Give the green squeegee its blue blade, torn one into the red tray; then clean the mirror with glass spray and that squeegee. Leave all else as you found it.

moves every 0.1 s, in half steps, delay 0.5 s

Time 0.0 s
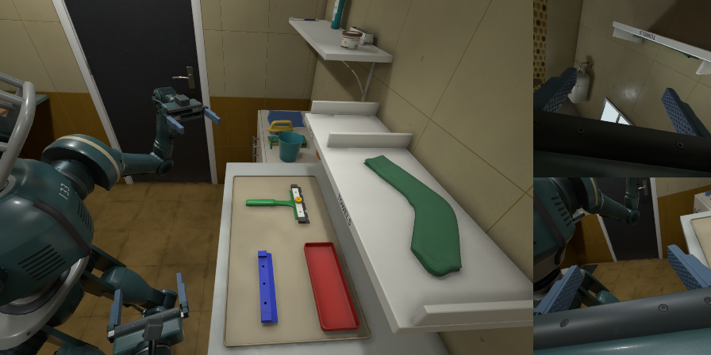C540 R449634318464507593593504535110e410666238 L463587411568507427573508568110e404654456

hold
R500496500 L500496500
R500484500e500486500 L500486500e500486500
R500470500e500468500 L500470500e499470498
R500458500e500456500 L500456500e500456500
R500450500e504454499 L500448500e501448504
R500450500e504456499 L500450500e502450506
R500454500e502458499 L500456500e501456502
R500460500e500460500 L500460500e500460500
R500460500e500460500 L500460500e499462498
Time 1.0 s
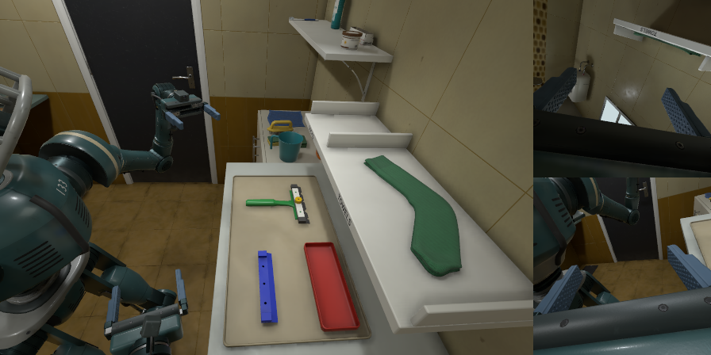C540 R449629318464507593593504535110e410663238 L463582411568507427573508568110e404651456

R500460500e500460500 L500458500e500460500
R500460500e498460501 L500460500e499460498
R500458500e498458501 L500460500e499460498
R500458500e500458500 L500458500e500458500
R500462500e498460501 L500462500e499460498
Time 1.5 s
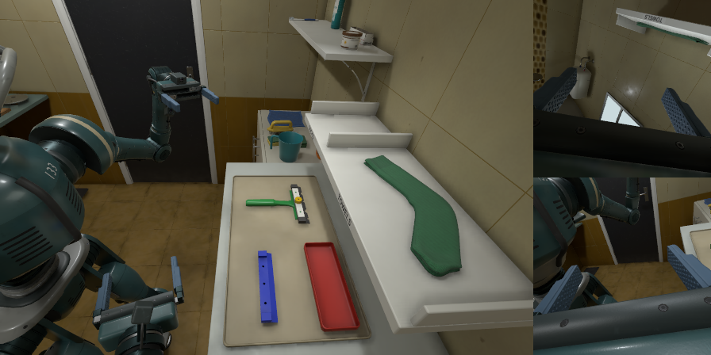C540 R449617318464507593593504535110e410651237 L463570411568507427573508568110e404638457

R500474500e494464500 L500474500e497472493
R500488500e494480500 L500488500e497488493
hold
hold
hold
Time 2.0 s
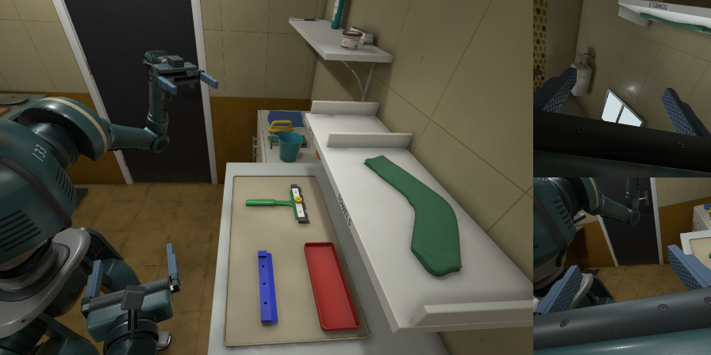C540 R449605318464507593593504535110e410640238 L463558411568507427573508568110e404627457

hold
hold
B501502500
B502505501
B503508502
B505512503
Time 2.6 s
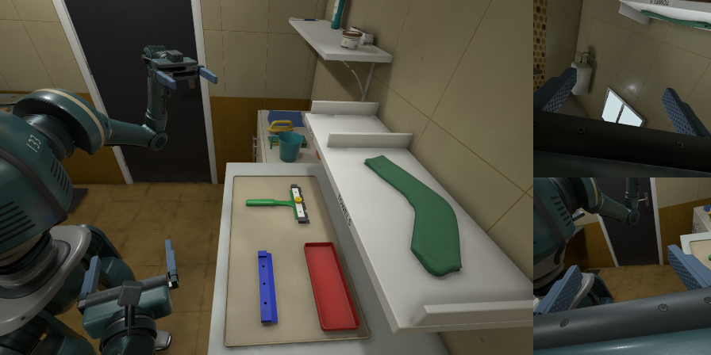C540 R449603318465507593593504535110e409635238 L463556411568507427573508568110e404623456

B506516503
B507519504
B509523505
B510526505
B511529506
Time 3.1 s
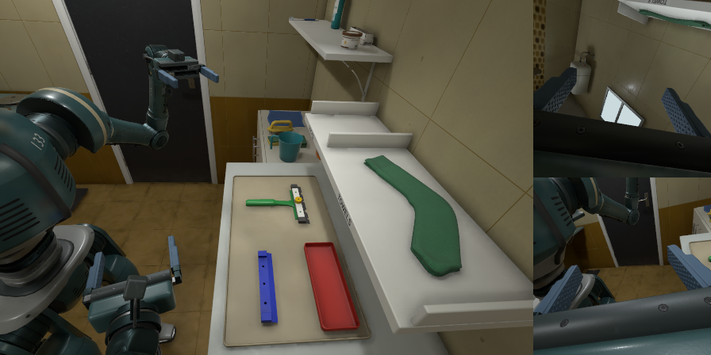C540 R450603320464507593593504536110e411635240 L464556413568507427572508569110e404623457

B512531506
B513533507
B513534507
B514536508
B515538508
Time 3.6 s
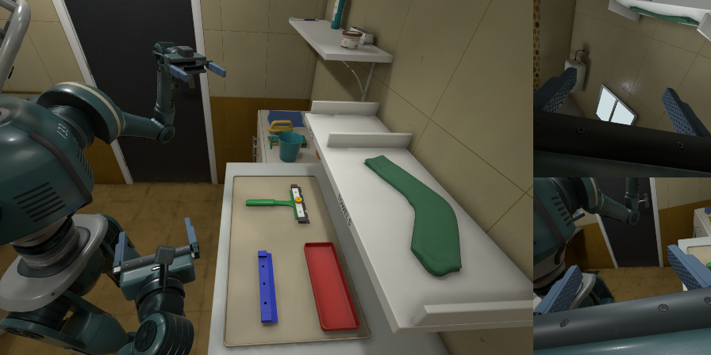C540 R456603333463507592593504537110e417635251 L468556426569507428571508570110e407623469

B515539508
B515539508
B515539508
B515539508
B515539508
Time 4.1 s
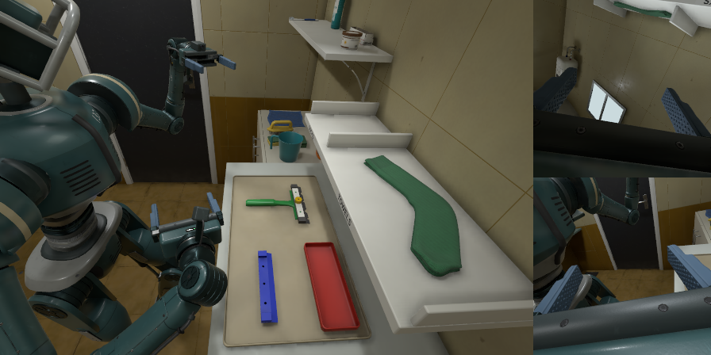C540 R464603353460507591592504540110e427635270 L474556447571507430569508572110e412623487

B514538508
B514537508
B513535507
B513533507
B512531506
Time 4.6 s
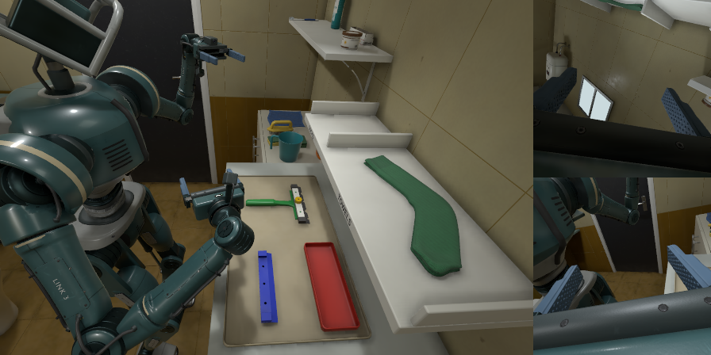C540 R473603377457507590590504542110e438635292 L480556471573507432567508574110e417623509

B511529506
B510526506
B509523505
B508520504
B507517503
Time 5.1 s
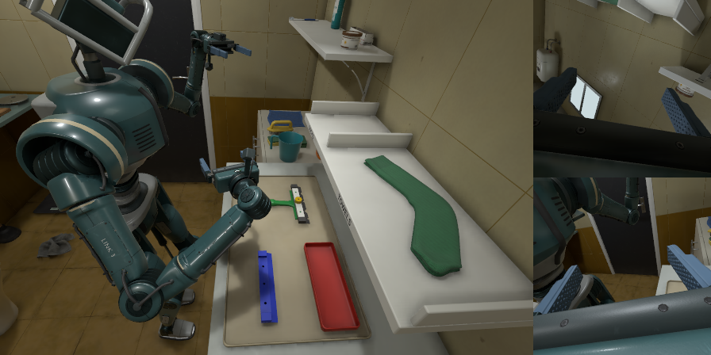C540 R480603399455507589589504545110e448635313 L485556493575507435565508576110e420623529

B505513503
B503509502
B502505501
hold
hold
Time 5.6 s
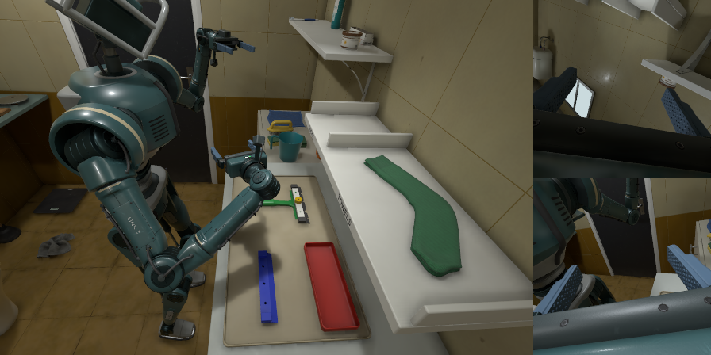C540 R485603413453507588588504547110e455635328 L487556508576507436564508577110e422623544

hold
hold
hold
hold
hold
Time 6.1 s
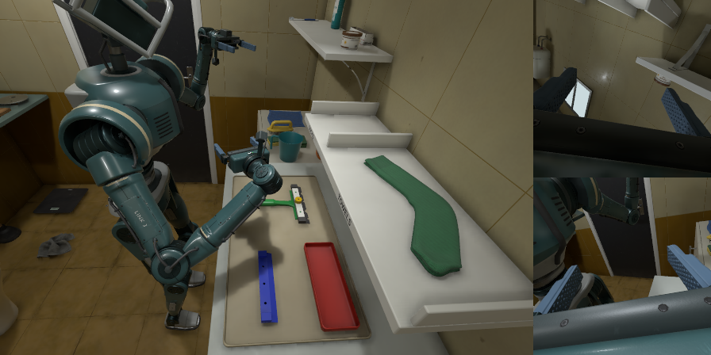C540 R486603417453507588588504547110e457635333 L488556511577507436563508577110e423623548

R501502502
R508506505498504501500
R519514512496512500500
R530524519493518498500e499496492
R543534524489524498500e500492489
R559546527486532497500e500492487
R572556527485538493500e497492486
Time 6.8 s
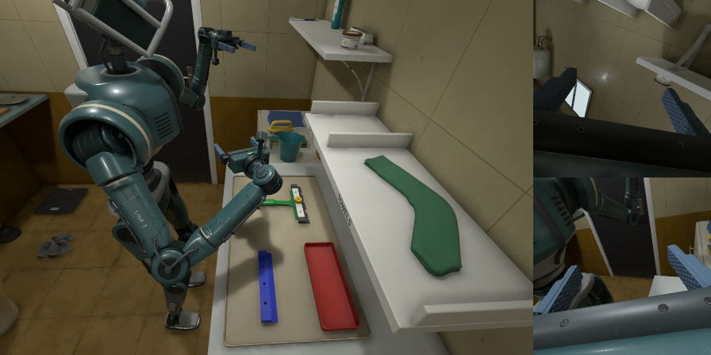C540 R486603417453507588588504547110e457635333 L488556511577507436563508577110e423623548

R583566522483544489500e496492484
R592570513483548483500e496490482
R599576503481550477500e495488481
R602574492481550471500e497486480
R603570479480550465500e494484479
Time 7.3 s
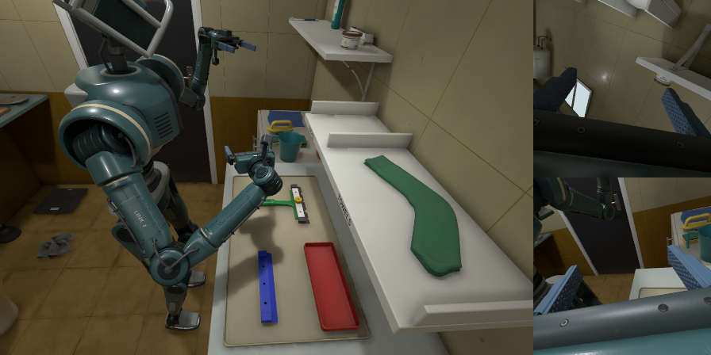C540 R496611422470515594595506530110e457634331 L488556511577507436563508577110e423623548

R599562467481546456500e493484477
R585548460483540449500e493484477
R573536456483534444500e493484477
R555518458484524440500e492484478
R536506465485516437500e492482479
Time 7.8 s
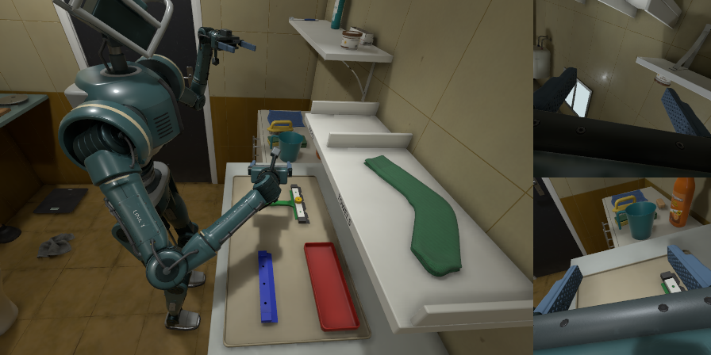C540 R520630425515532594599490488110e456631327 L488556511577507436563508577110e423623548

R514498474490506438500e492484479
R496490482491498437500e493486481
R479486489492490439500e492486484
R463484497492484443500e492486484
R446490503494478449500e494486485
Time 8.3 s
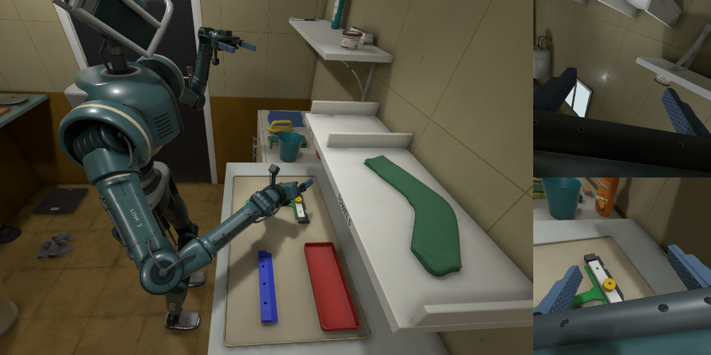C540 R541641414559527576574444463110e455627321 L488556511577507436563508577110e423623548

R440496505494476455500e495486487
R436500505494474462500e496486489
R437504504496474467500
R441506503497476474500
R449508502497480480500
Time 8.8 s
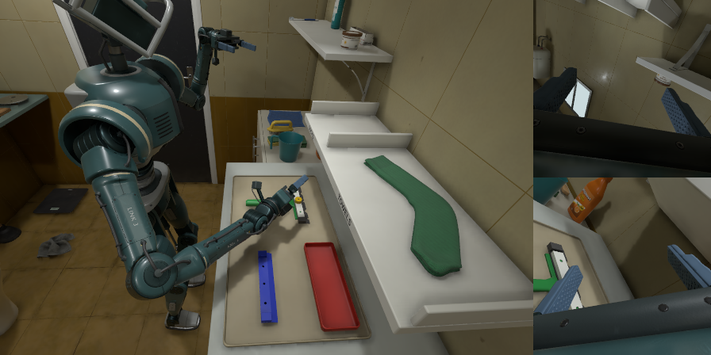C540 R539639410563498578533410471110e453623316 L488556511577507436563508577110e423623548

R460508500499484485500
R472506500499488492500
hold
R496500501
hold
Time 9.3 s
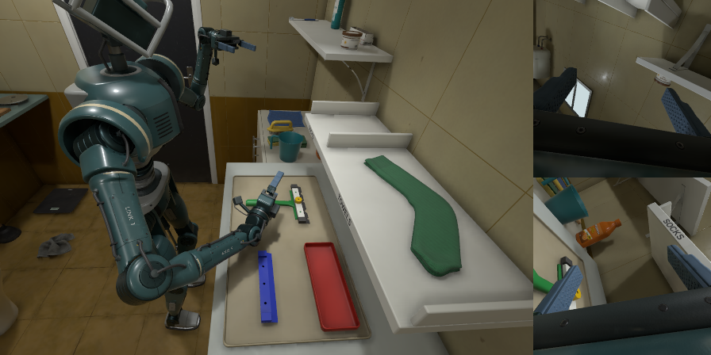C540 R523639411541484590506402480110e451619313 L488556511577507436563508577110e423623548

R500500500
hold
hold
L500498496498502501500
L503496486494506502500
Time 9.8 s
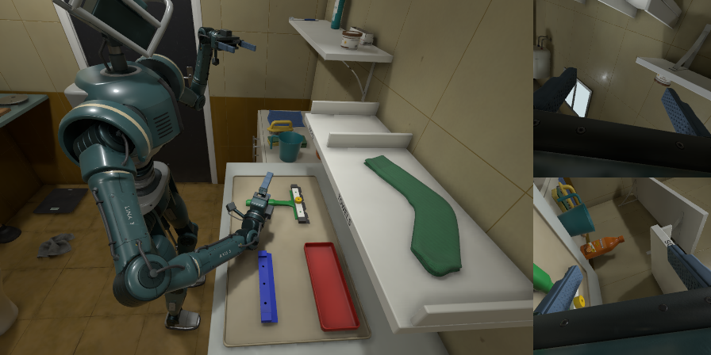C540 R517640411532483593501402482110e451618312 L488556511577507436563508577110e423623548

L506492476488510502500
L508490469482514504500
L509486460477518507500
L510484452471520509500e510500498
L509480443466524513500e513498500
L507478440462528518500e516496498
L508474437457532522500e522496496
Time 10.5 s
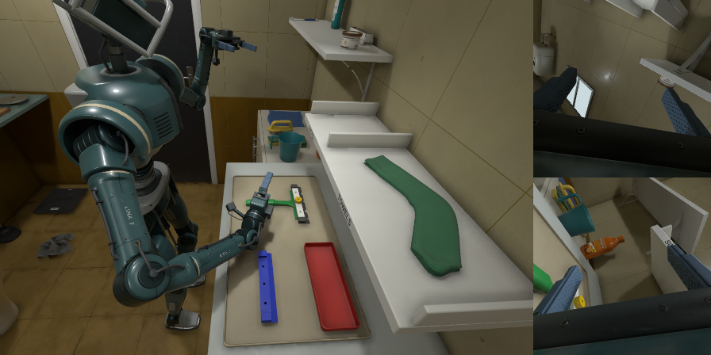C540 R517640411532483593501402482110e451618312 L489555508574505433566512574110e424623548

L510474436454534526500e523498493
L512474436450536532500e523498493
L513476438448538539500e523498493
L518478440448538545500e526494495
L523480442446538550500e527496492
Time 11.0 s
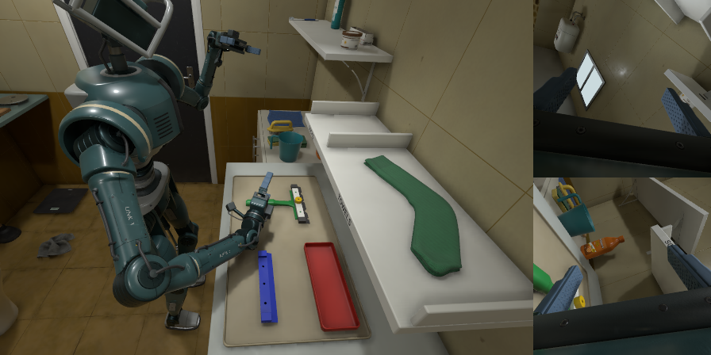C540 R516640411532483593501402482110e451618312 L491550495559492419577538552110e428622547

L530488444446538556500e527494492
L538496447448536562500e525494493
L548508450451534568500e525492493
L554520450452532571500e525492493
L560534450455528574500e524490495
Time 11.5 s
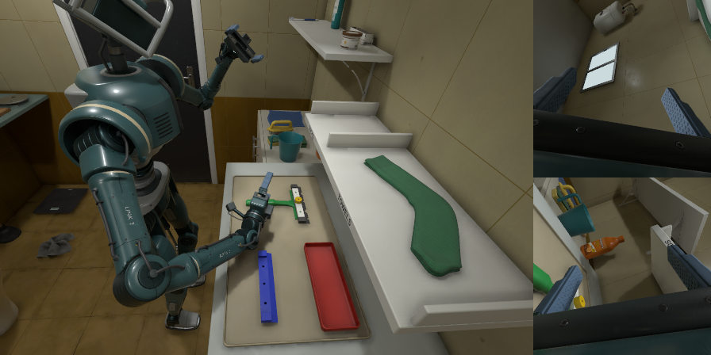C540 R517640411532483593501402482110e451618312 L494543477536469412567575501110e434621546

L565550450458526577500e524488495
L565566452463522578500
L565582452466516579500
L560594454471510577500
L552604457474506574500
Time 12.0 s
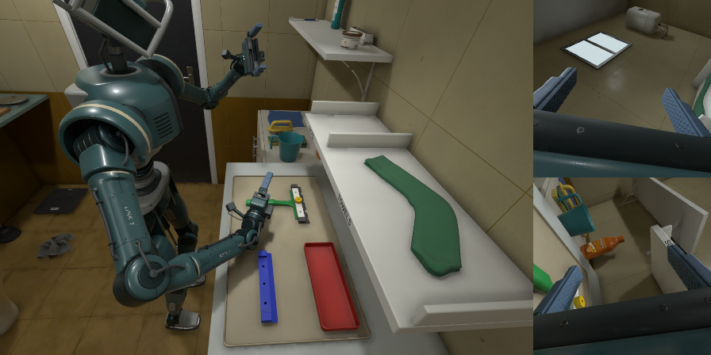C540 R517640411532483593501402482110e451618312 L504543462533448421507585447110e442620544

L544610464479504570500e516488496
L537616467482500566500e516484498
L527616475487496562500e513482501
L518612480489494557500e513486500
L513602489493492550500e513486500
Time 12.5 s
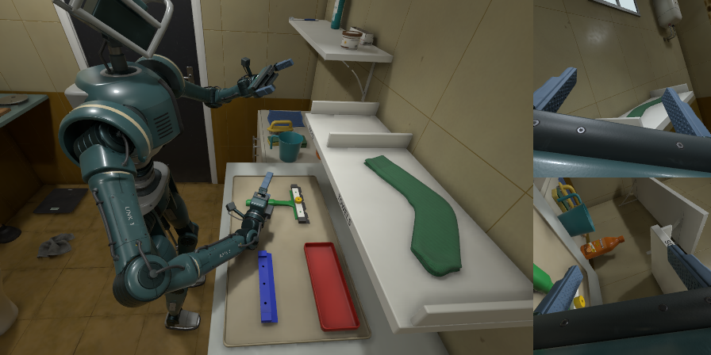C540 R517640411532483593501402482110e451619312 L521561448555456429444544429110e448617542

L506594493496492542500e510488498
L501582497498492535500e508490499
L499568498499492530500e508492499
L498552501500492523500e506494500
L498536501499494515500e504494500
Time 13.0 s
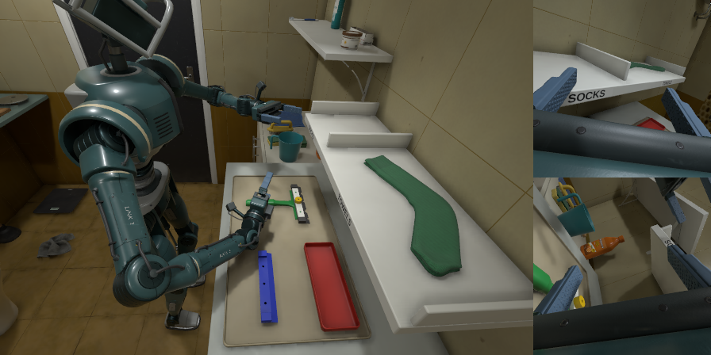C540 R517640411532483593501402482110e451618312 L530591440574485435433494426110e452614541

L498520501501498508500e503496501
Le502498499
hold
hold
hold
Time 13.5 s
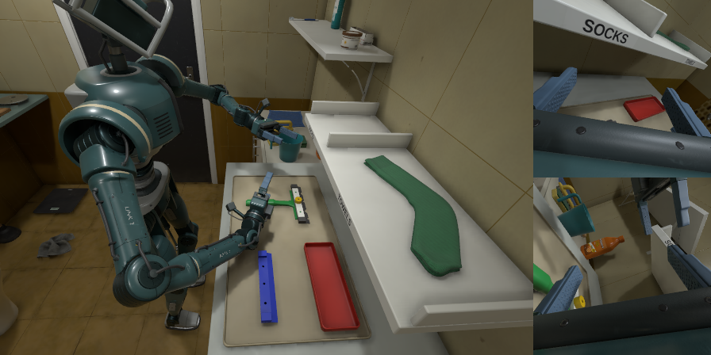C540 R517640411532483593501402482110e451618312 L531611439580508440444473422110e454612540

R499502503498496494460
R495502504495490487460
R494502507491484482460
R495502508489482476460
R493506511486480475460
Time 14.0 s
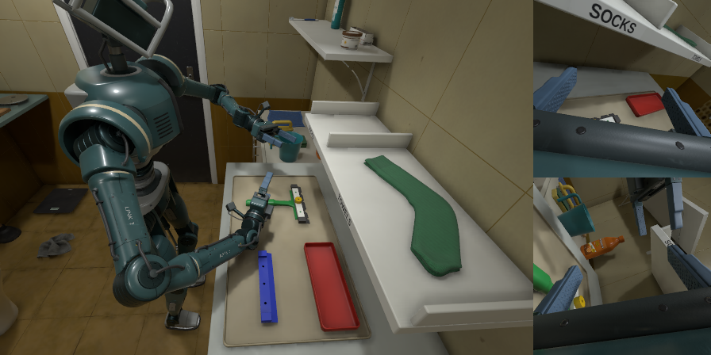C540 R517640411532483593501402482110e451618312 L531614439580511441446471421110e454612540

R493506511486480473466
R495506508486478473500
R496508506486478473500
R496510506484480474500
R496510506484480474500
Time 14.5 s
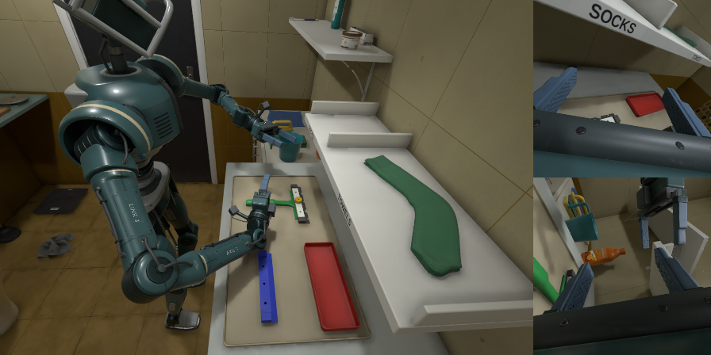C540 R515641413518486597487402488075e455617313 L531614439580511441446471421110e454612540

R498510505483478472500
R500512504482480475500
R501512502482482475500
R501512502482482475500 L499502498500500500460
R503514501479482474500 L497508497502498506460
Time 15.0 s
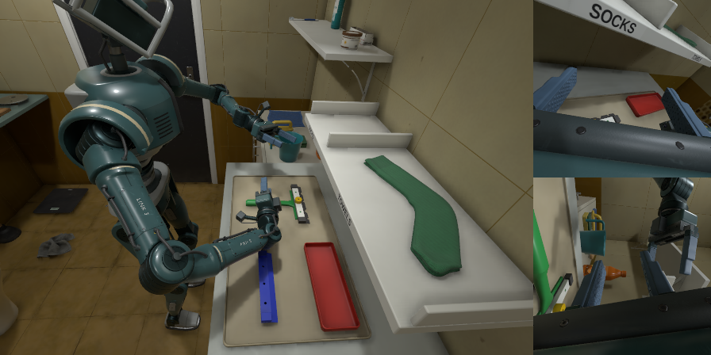C540 R514643415497498600465406497046e462613317 L531614439580511441446471421110e454612540

R504514500479482474500 L493518494505494513460
R506516498479482474500 L488528490509490518460
R507516497480482475500 L484536487513488523466
R509516496478484476500 L482540485516488526500e534486477
R509514496478486474500 L479542484517488528500e538486471
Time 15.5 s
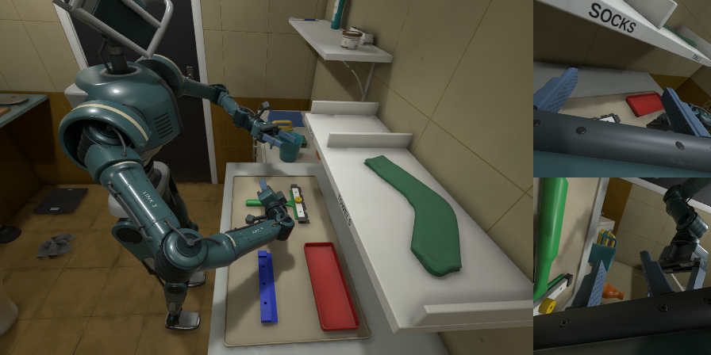C540 R514646416481517597444417504046e469609320 L531614439580512441446471421103e454612540

R511516494478486474500 L479542484515486529500
R512514493478486474500 L477542485515486529500
R517514494476488475500 L477542485515486529500
R519514493475488473500 L477544485516486530500
R521516492475490473500 L478542487517486528500
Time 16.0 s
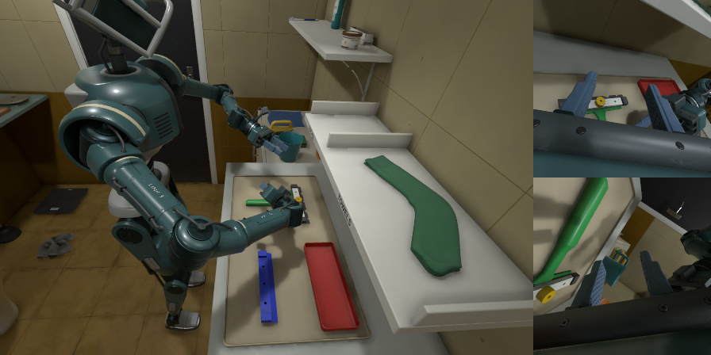C540 R516650416473541587425434508046e475603324 L527623436581533452460471413058e460610536

R521516492476490475500 L478540487517488528500e531498452
R522514492476490475500 L477540485515488529500e529498451
R524514491475492473500 L475540486515486529500
R526514490475494473500 L475540486515486529500
R526514490475494473500 L475540486515486529500
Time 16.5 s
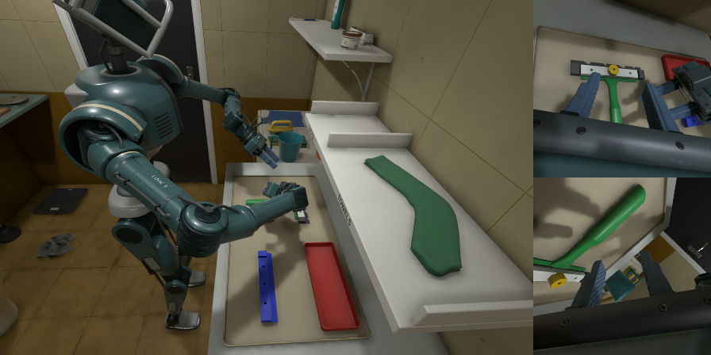C540 R520654414476565572411456510046e480596327 L521634432574560469479476405056e469611525

R529516491475494473500 L478544487517486528500
R531516491475496473500 L481550488517488528500
R533516492477496472500 L494560489512490521500
R533516492477496472500 L509564495507494512500
R531514493478496474500 L515556499503496507500e496512489
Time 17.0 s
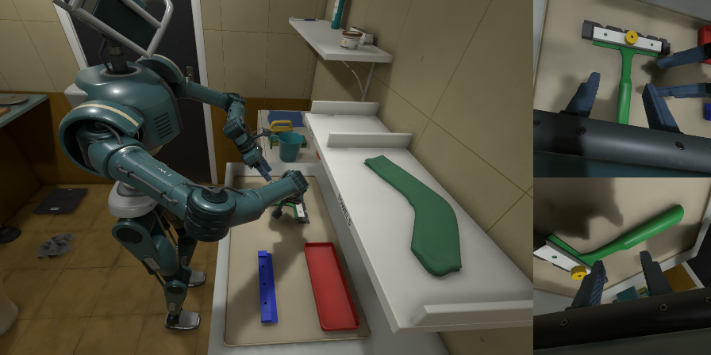C540 R526658411490584553402481511046e483588330 L515645428558580488496488401056e476611512

R528512494481498477500 L513538501
R519510495485498482500 L509518501
R514506497489498487500
hold
hold
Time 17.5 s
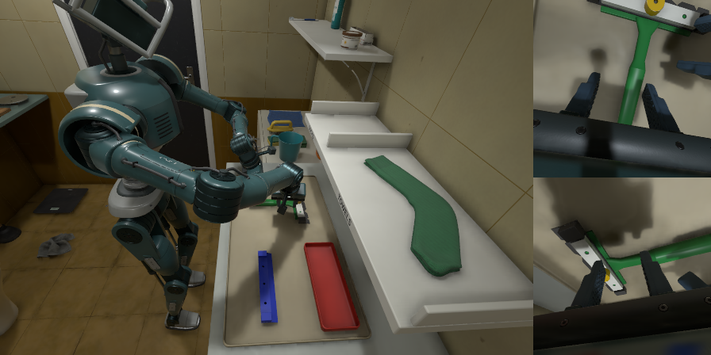C540 R535662409510594533401508508046e487582336 L514660426543590502506500400056e477616500

R500500500
hold
L499500498
L498504484
L496512467
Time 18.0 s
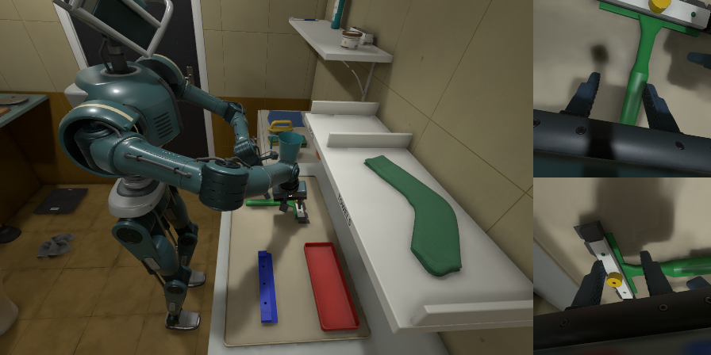C540 R539664408521595523402520505046e489579340 L515664426542591502507500400056e477617500

L499526464
L507538472
L511540485
L513530495
L506516500
L502506499
hold
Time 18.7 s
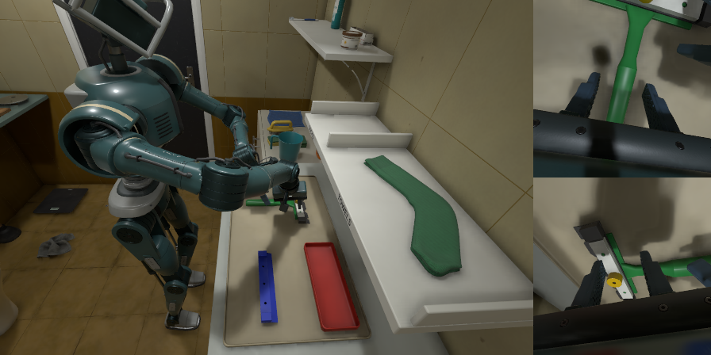C540 R539664408521595523402520505046e489579340 L515667420542591502507500400056e477618495

L500500500500500500460
L500498500500500500460
L500498500500500500460
L500500500500500500460
L500500500500498500462
hold
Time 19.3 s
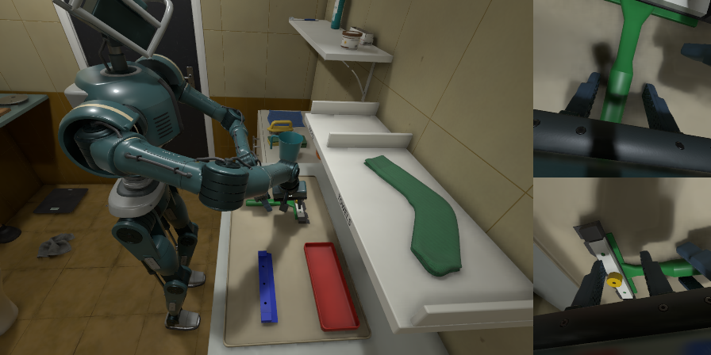C540 R539664408521595523402520505046e489579340 L517673419542591502507499400056e476621492

L500500500500500500500
hold
hold
hold
R497498510495500504500 L482500498
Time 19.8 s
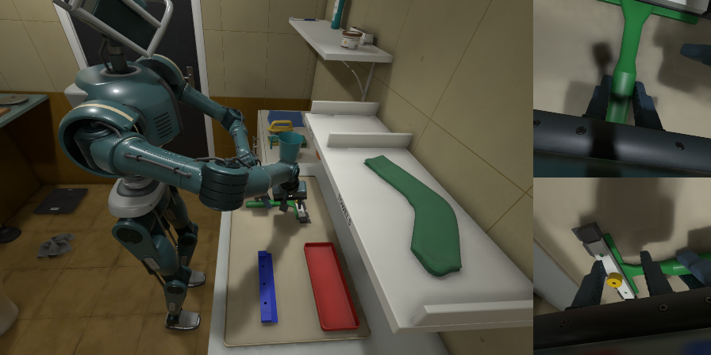C540 R539664408521595523402520505046e489579340 L517673419542591503507499400027e476621492

R494498519490500508500 L464500496e498504505
R490494531485498512500 L454500496e497506503
R489494538482498515500 L452500497e494508502
R489492545478498517500 L459500494
R485496546477498517500 L471500496
R487514539482498515500 L482500498
R491532527489500511500
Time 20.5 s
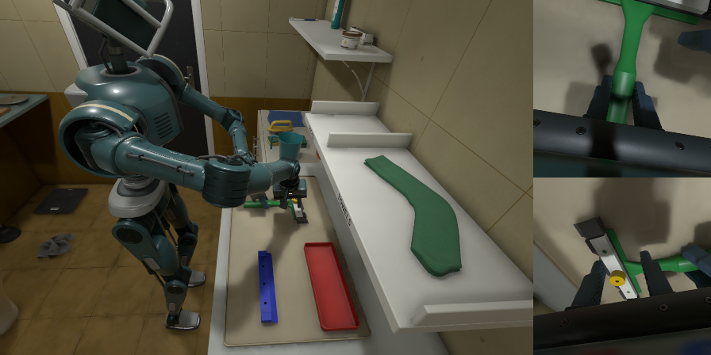C540 R538664410518596520402517504046e490579343 L514673418542591502507499400026e476621492

R496538512493500505500
R500530504
R500516500
R500506500
hold
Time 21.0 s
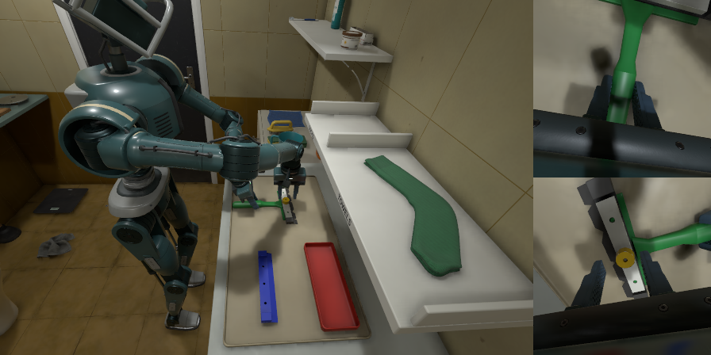C540 R535663421503600503400503500046e495579362 L504673418542591502507499400026e474623492

hold
R500502500
R501504502500500500460
R499504503500500500460
R498502501500500500460
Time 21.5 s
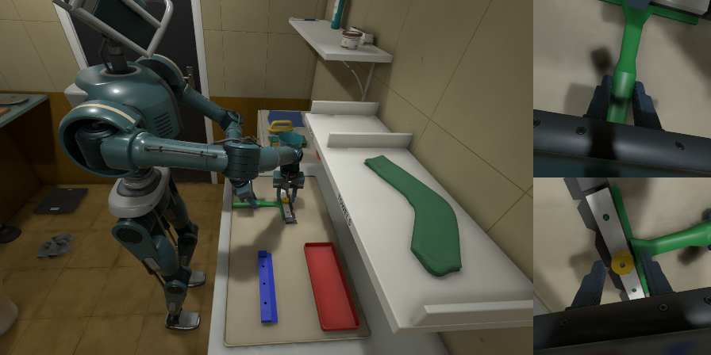C540 R534670423501600500400501500046e495584367 L504673418542591502507499400026e474623492

hold
hold
hold
R500500500500492500500
R500500500501456502500
R500500500501416502500
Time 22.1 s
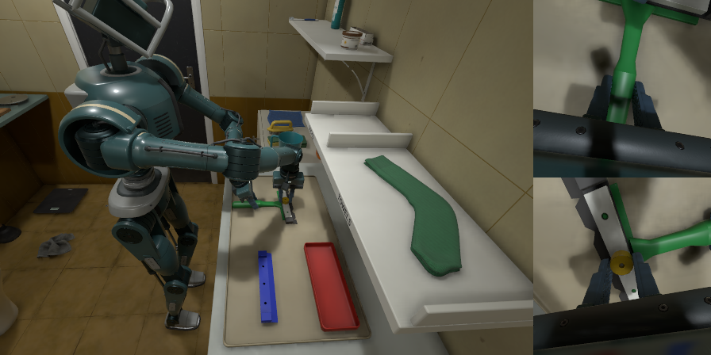C540 R534670423501600500400501500027e495584367 L504673418542591502507499400026e474623492

R500500500500396500500
R500500500500392500500
R502500499498394501500
R502500499498394501500
R502500499498392501500
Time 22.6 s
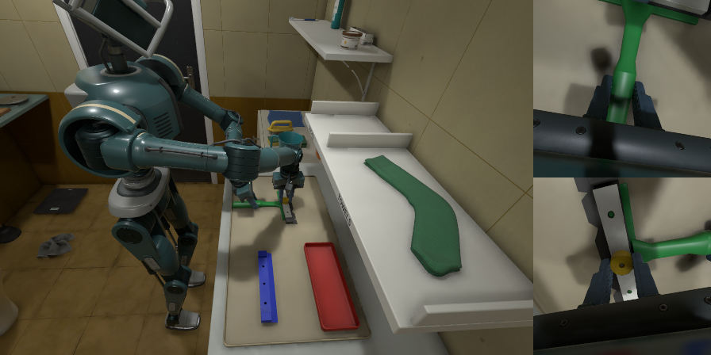C540 R534670423500600500402501480026e495584367 L504673417542591502507499400026e474623492

R500500500498392501500
R500500500498392501500
R501500502498394501500
R501500502498392501500
R501500502498394501500
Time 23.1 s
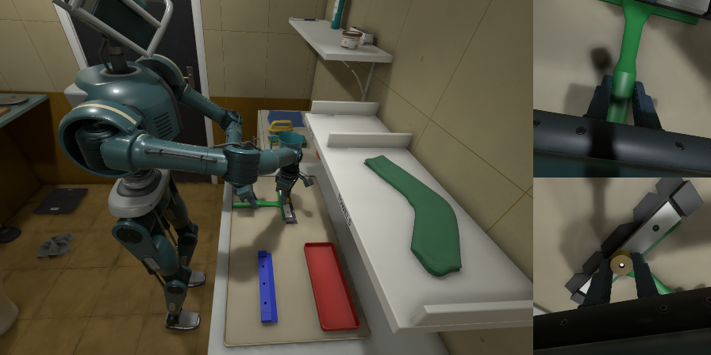C540 R534670423501600500462501407026e495586366 L504673418542591502508499400026e474623492

R501500502498392501500
R501500502500392500500e502496506
R501500504500392500500
R500500504500394500500
R499500503500392500500
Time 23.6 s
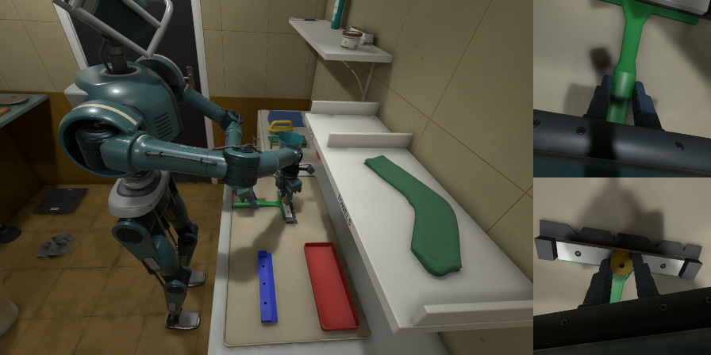C540 R534670423501600500556500417026e495587365 L504673418542591502508499400026e474623493

R499500503500394500500
R499500503498392501500
R499500503498394501500
R499500503500392500500
R498500501501394502500
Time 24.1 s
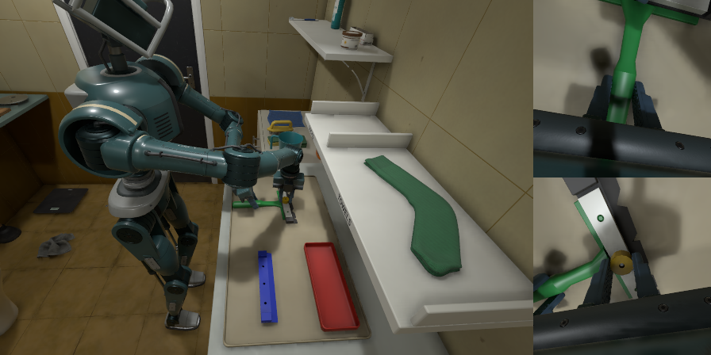C540 R534670423500600500600500501026e495587366 L504673418542591503508499400026e474623492

R498500501499392503500
R498500501499394503500
R498500501499394503500
R498500501498394501500
R497500499498392501500
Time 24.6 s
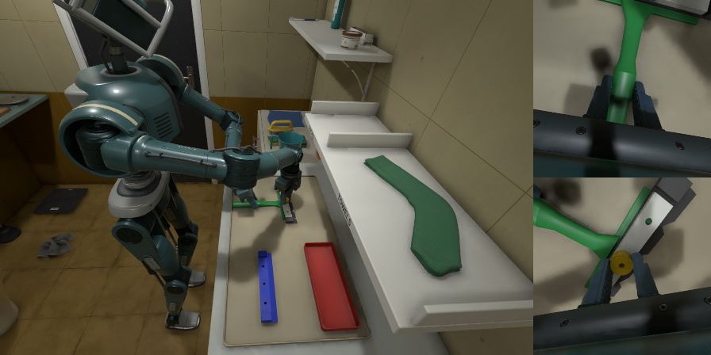C540 R535670423501600500555499584026e495588365 L504673418542591503508499400026e474623492

R497500499498398501500
R500500500498434501500
hold
hold
hold
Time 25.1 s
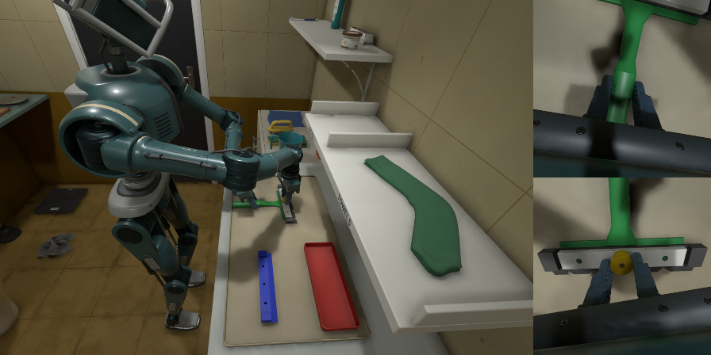C540 R534670423501600501462500592026e495589365 L504673418542591503508499400026e474623492

R499500498498500501510
hold
hold
R500500500
R500500500500526500500e501492504
R500500500500568500500
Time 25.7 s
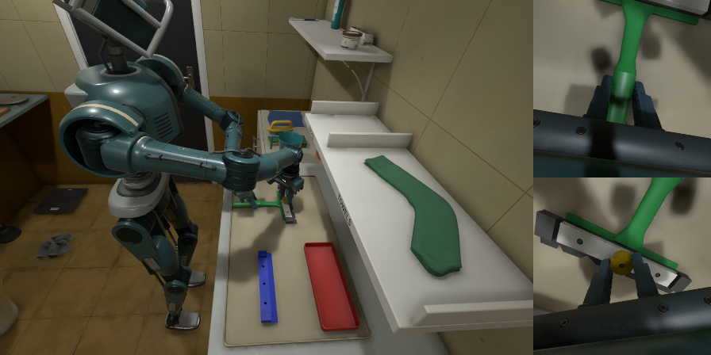C540 R534670423501600501429500571026e495590365 L504673418542591503508499400026e474623492

R502500499499600498500
R500502500499612498500
R500500500502610499500
R500500500502612499500
R500500500500612500500
